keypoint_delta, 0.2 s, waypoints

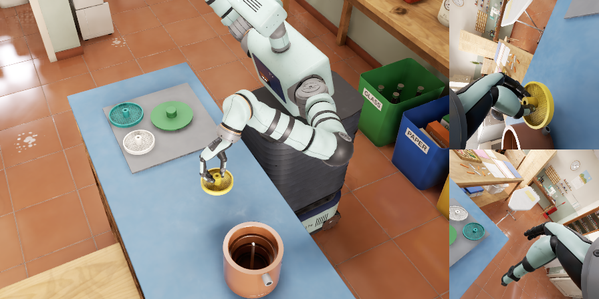R -284 707 1425, 0 100 0, -88 0 -47, 81, tips 13 -10 103, 18 89 104, 3 90 105. L -28 960 805, 17 94 -30, 93 -5 37, 14, tips 13 -25 104, 17 -52 105, 3 -52 105. Base. Camera 1126, 0 73 68, 100 1 0

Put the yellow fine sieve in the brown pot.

L517487452494500499521499505t501488497i500508497m500504498 B500500500
